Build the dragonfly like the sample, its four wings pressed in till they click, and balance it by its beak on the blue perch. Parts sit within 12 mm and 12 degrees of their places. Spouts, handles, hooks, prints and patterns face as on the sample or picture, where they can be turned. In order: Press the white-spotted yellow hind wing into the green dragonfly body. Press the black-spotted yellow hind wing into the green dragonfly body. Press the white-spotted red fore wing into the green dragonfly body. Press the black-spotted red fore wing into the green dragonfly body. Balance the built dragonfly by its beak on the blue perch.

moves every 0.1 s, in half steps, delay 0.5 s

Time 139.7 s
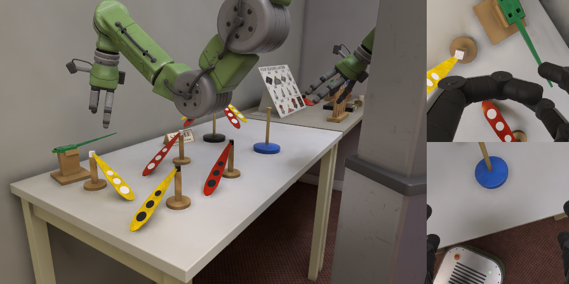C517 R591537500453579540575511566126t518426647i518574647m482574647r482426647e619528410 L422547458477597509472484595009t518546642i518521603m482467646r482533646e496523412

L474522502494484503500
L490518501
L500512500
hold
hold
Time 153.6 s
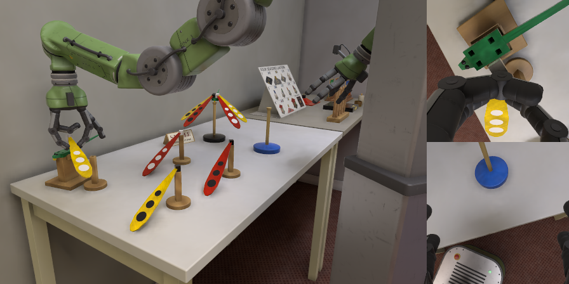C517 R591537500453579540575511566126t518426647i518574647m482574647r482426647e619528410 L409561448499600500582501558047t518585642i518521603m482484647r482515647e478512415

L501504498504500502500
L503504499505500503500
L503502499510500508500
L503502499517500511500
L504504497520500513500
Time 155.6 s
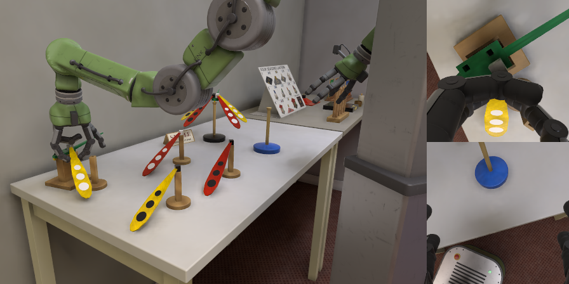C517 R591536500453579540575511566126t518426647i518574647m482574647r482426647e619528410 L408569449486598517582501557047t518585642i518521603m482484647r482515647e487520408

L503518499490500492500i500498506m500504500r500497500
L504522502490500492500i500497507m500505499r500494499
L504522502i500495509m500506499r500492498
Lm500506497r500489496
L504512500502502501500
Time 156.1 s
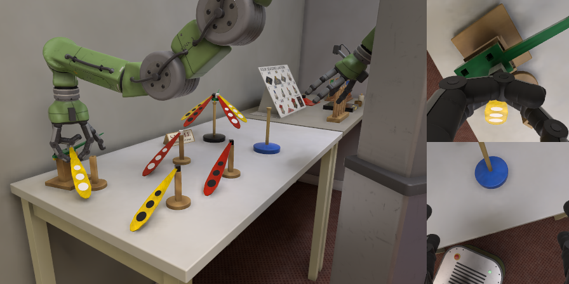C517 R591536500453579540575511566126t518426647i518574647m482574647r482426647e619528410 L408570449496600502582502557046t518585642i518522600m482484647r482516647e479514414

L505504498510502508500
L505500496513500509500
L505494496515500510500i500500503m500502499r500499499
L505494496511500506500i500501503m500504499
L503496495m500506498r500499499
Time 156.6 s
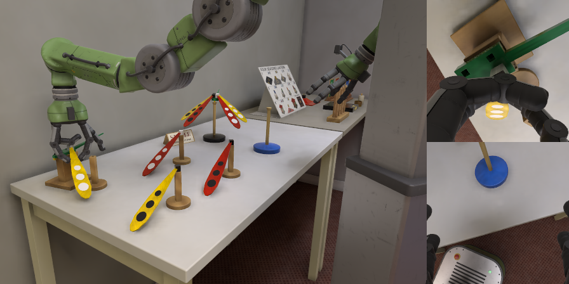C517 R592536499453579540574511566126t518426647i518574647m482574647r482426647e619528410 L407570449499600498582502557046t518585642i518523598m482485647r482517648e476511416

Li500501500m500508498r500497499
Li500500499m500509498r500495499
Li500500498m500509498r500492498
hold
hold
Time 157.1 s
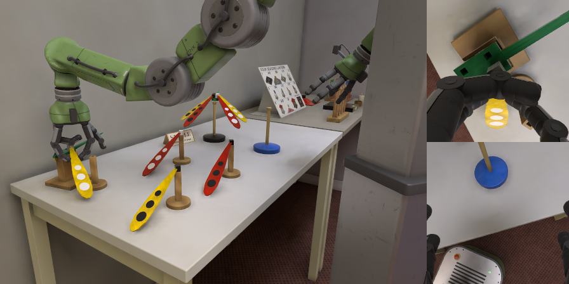C517 R591537500453579540575511566126t518426647i518574647m482574647r482426647e619528410 L408569450492599509582501557048t518585642i518521604m482483647r482516647e482517412

Lm500493500r500505500
Lm500494499r500507500
hold
Lm500496500
Lm500498500r500500499
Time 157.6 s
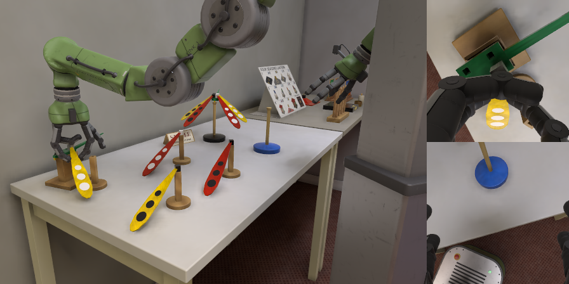C517 R591537500453579540575511566126t518426647i518574647m482574647r482426647e619528410 L408569449492599509582501557047t518585642i518522603m482486647r482517647e482517412

L503498499r500498499
hold
Lr500499500
hold
hold
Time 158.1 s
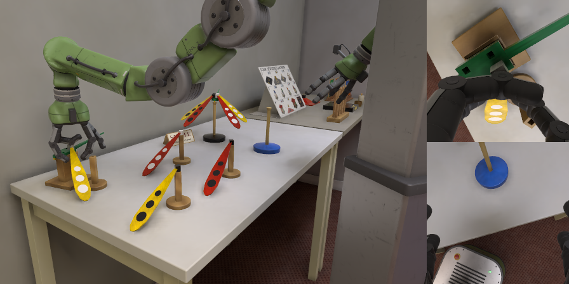C517 R591536500453579540575511566126t518426647i518574647m482574647r482426647e619528410 L408569449492599509582501557047t518585642i518522603m482479647r482523647e482517412

L503496499
L503490499
L503478499
L504468497501498503500
L507460495503488504500
L513460493507476504500
L521464491511460506500e528522486
L528472486514446508500e543532480
L535482483519436511500e558538473
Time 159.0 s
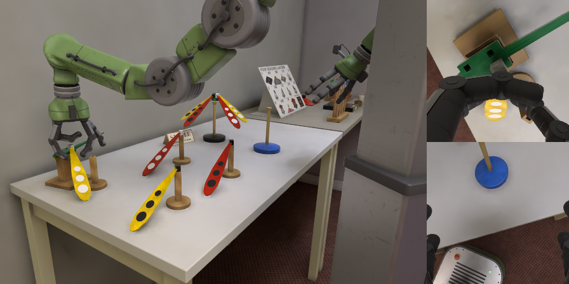C517 R591536500453579540575511566126t518426647i518574647m482574647r482426647e619528410 L408566449492599509582501557047t518584642i518522603m482479647r482522646e482516412

Re501500503 L537490482525428512500e567540471
L540496481529424509500
L540498481531424506500
L538498480533424502500
L538498480536426501500
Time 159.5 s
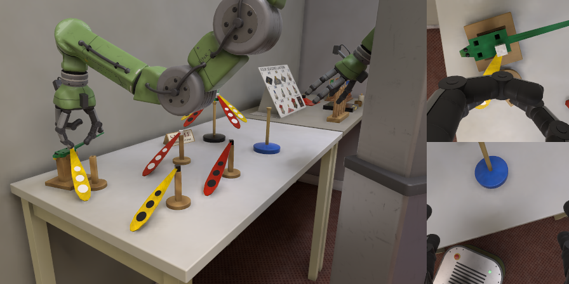C517 R591537500453579540575511566126t518426647i518574647m482574647r482426647e619529410 L412558447482597514558499581047t518584642i518522603m482479647r482522646e489521409

L538498480537428502500
L541498479538426501500
L541496479541428495500
L540496481544430495500
L538498480544430490500
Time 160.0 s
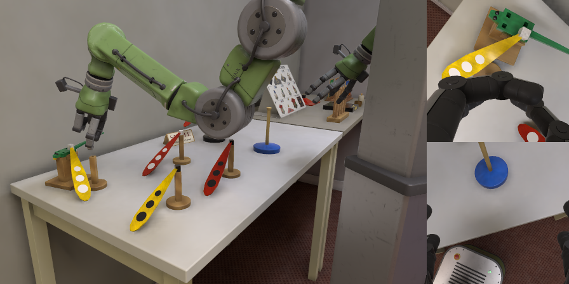C517 R591536500453579540575511566126t518426647i518574647m482574647r482426647e619529410 L422557442463591521494475597047t518584642i518522603m482479647r482522646e507530400

L541498479544430486500
L541496479543430480500
L541496479544432479500
L539498478544432479500
L539498478544430479500
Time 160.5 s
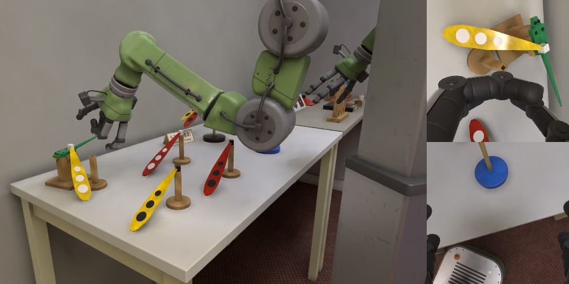C517 R591536500453579540575511566126t518426647i518574647m482574647r482426647e619529410 L432556437450583525440446558047t518584642i518522603m482479647r482521646e526533392

L541496479542430478500
L540496481542432478500
L538496480541432475500
L538496480540432469500
L537496479536434463500
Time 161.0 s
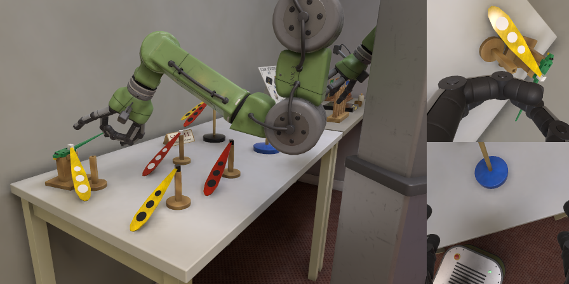C517 R591537500453579540575511566126t518426647i518574647m482574647r482426647e619529410 L442555432448582525415450487047t518584642i518522603m482479647r482521646e538533386

L537496479533434457500
L536496481531434453500
L536496481525434450500
L534496480521434450500
L534496480516432450500
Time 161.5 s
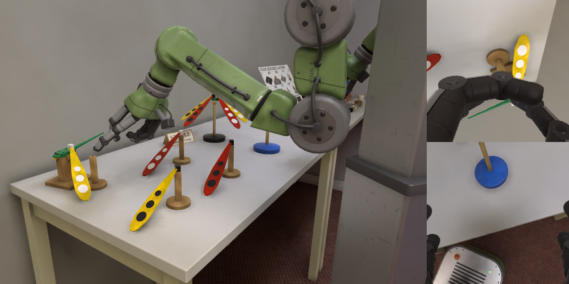C517 R591536500453579540575511566126t518426647i518574647m482574647r482426647e619529410 L452554427451584525432481429047t518584642i518522603m482479647r482521646e547531382

L536496481515430449500
Re500502500 L536498481510430448500e484474512
L536498481506430448500
L536498481503432449500
L531504481499438456500
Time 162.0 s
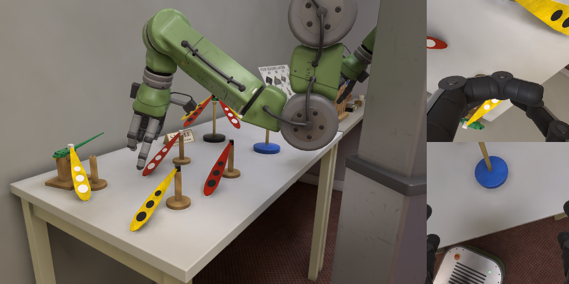C517 R591536500453579540575511566126t518426647i518574647m482574647r482426647e619529410 L463553421476594524494523403047t518584642i518522603m482479647r482521646e544531386

L528510483498446462500
L520516488497460473500
L513520493496474482500
L505520496499488490500
Re500502500 L501516498499496497500e500500500
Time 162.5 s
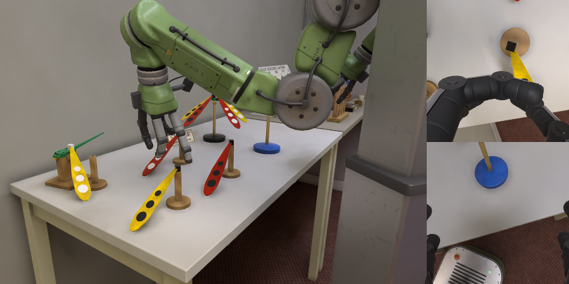C517 R591537500453579540575511566126t518426647i518574647m482574647r482426647e619529410 L474553416506597525563516424047t518584642i518522603m482479647r482521646e540523389

L501508498
L501502498
hold
hold
hold
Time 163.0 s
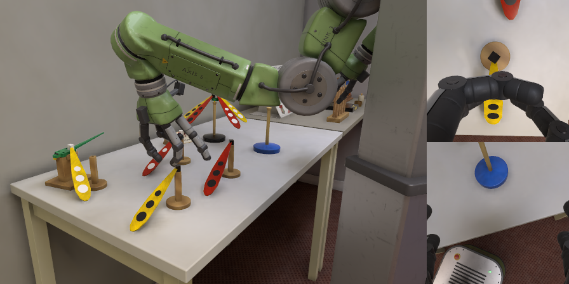C517 R591536500453579540575511566126t518426647i518574647m482574647r482426647e619529410 L478558414517595526583500444047t518584642i518522603m482479647r482521646e541516390

hold
L498502499
hold
L500500500
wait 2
L499510502
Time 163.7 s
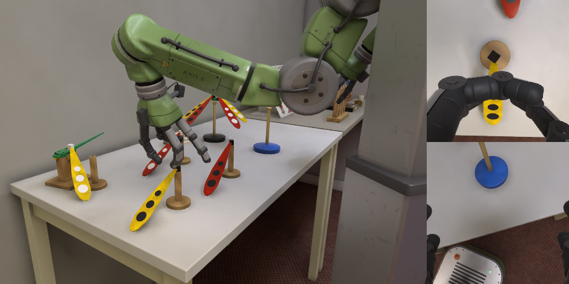C517 R591536500453579540575511566126t518426647i518574647m482574647r482426647e619529411 L478558414517595525583500444047t518584642i518522603m482479647r482521646e542516390

L500522504501502498500
L500534509e498514499
Re500496496 L500542509e499518497
L500542504e501518498
L499532502
L502520501
L500508500
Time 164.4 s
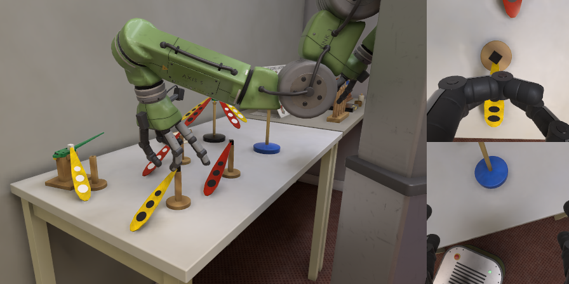C517 R591536500453579540575511566126t518426647i518574647m482574647r482426647e619529411 L478561415518595526582500443047t518584642i518522603m482479647r482521646e541518390

L501504498500502500500
hold
L501500498500500500500
hold
Lm500507500r500493500
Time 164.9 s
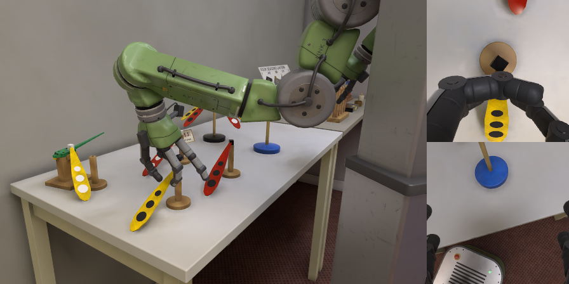C517 R591536500453579540575511566126t518426647i518574647m482574647r482426647e619529411 L477570416518595526582500443047t518584642i518522603m482479647r482521646e541522390

L500498500
hold
hold
Lm500505499r500495499
Lm500506499r500493499
Lm500508498r500492498
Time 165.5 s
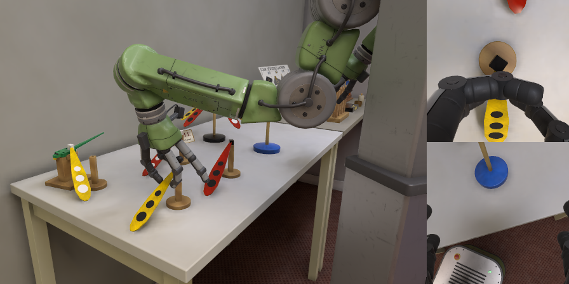C517 R591536500453579540575511566126t518426647i518574647m482574647r482426647e619529411 L477571416518595526582500442047t518584642i518522603m482481647r482519647e541522390

Lm500509498r500490498
Lm500510497r500490497
Lm500511496r500489496
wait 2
L500498500
L500492500
L500482500
L498472499
L490462506500502504500
L478458515501504510500
L461460529502506517500
L446468539503510524500
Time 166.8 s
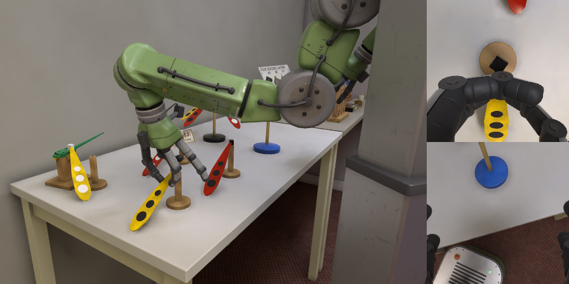C517 R591536500453579540575511566126t518426647i518574647m482574647r482426647e619529410 L477570416518595525582500442047t518585642i518522603m482484647r482516647e541521390

L434476546503512531500
L427484549503514536500
L429488550502516538500
L433488547502516538500
L439486544501518539500
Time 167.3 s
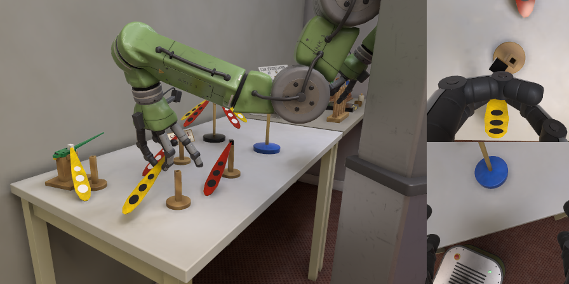C517 R591536500453579540575511566126t518426647i518574647m482574647r482426647e619529410 L473561419512596526580506440047t518585642i518522603m482484647r482516647e538520389

L446484539499522543500
L460484531496524544500
L473482519493526542500
L487482507490526538500
L498484499492524532500
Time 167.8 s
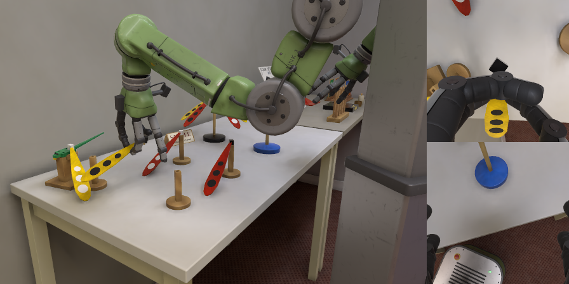C517 R591536500453579540575511566126t518426647i518574647m482574647r482426647e619529411 L453556432486595527566529431047t518585642i518522603m482484647r482516647e529526390

L506488497492518523500
L507492495494512515500
L505496496
hold
L500500500499500502500
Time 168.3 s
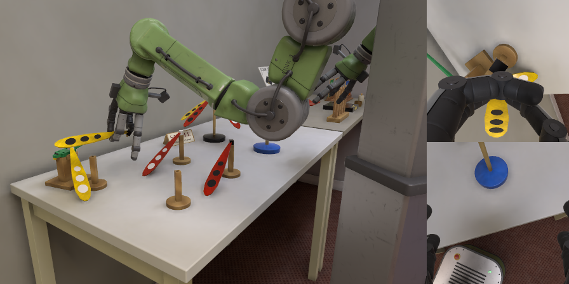C517 R591537500453579540575511566126t518426647i518574647m482574647r482426647e619529411 L443552440459586529535544417047t518585642i518522603m482484647r482516647e532528389

hold
hold
B501500501
B505497508
B514492520
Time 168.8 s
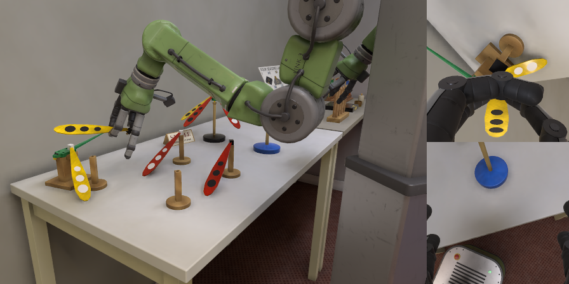C517 R591536500453579540575511566126t518426647i518574647m482574647r482426647e619529411 L444550439451582530521544413047t518585642i518522603m482484647r482516647e536527386

B524486535
L502500508 B534482549
B542478560
B548475568
B551474573
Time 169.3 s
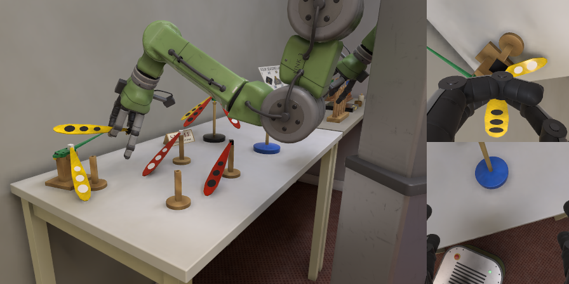C517 R590536500453579540574511566126t518426647i518574647m482574647r482426647e619529412 L443550439450582529521544413047t518585642i518522603m482484647r482516647e537527386

B552474574
B551475572
B547477567
B541479559
B533483548
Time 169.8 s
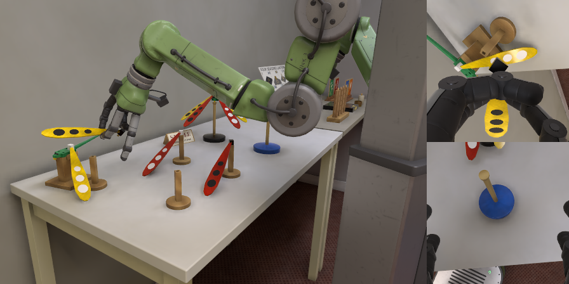C517 R572536522446579530561511579126t518426647i518574647m482574647r482426647e616529440 L439550434446582519537544418047t518585642i518522603m482484647r482516647e540527399

B524487535
B514492521
hold
hold
hold
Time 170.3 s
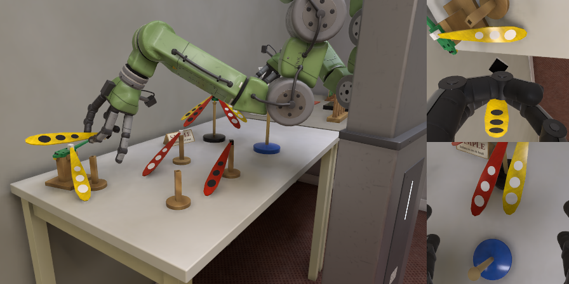C517 R541537545441579515539511592126t518426647i518574647m482574647r482426647e605529476 L434550426443582505557543430047t518585642i518522603m482484647r482516647e541527418

hold
hold
hold
hold
hold
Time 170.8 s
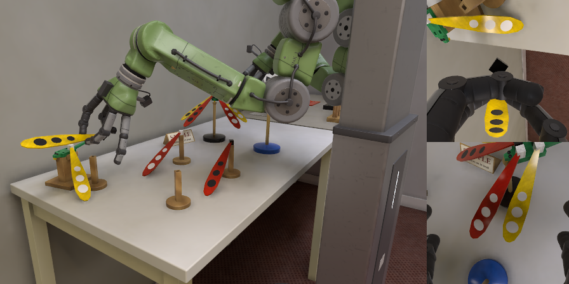C517 R531537549440579511532511594126t518426647i518574647m482574647r482426647e600529485 L433550423443582501561544434047t518585642i518522603m482484647r482516647e541527423

hold
L493500505498504499500
L477502517495510497500
L457502533492518493500
L441504545490524490500
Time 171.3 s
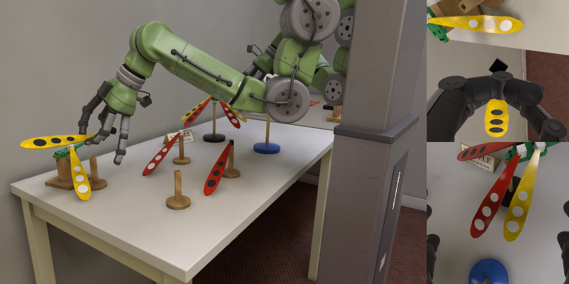C517 R531537549440579511532511594126t518426647i518574647m482574647r482426647e600529485 L433550423443582501561543434047t518585642i518522603m482484647r482516647e540527423

L423506556486532483500
L416506561485536478500
L416502561486536472500
L426502555488532468500
L436502549491530467500
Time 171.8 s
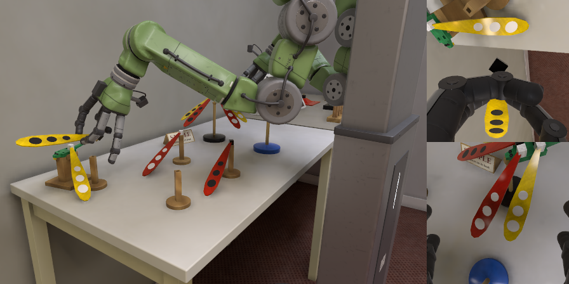C517 R532536549440579511532511594126t518426647i518574647m482574647r482426647e600529485 L429551427445583502558540429047t518585642i518522603m482484647r482516647e534528422

L445504542491526467500
L453508536493522471500
L461514529496518475500
L475520520498514483500
L483520514500510488500
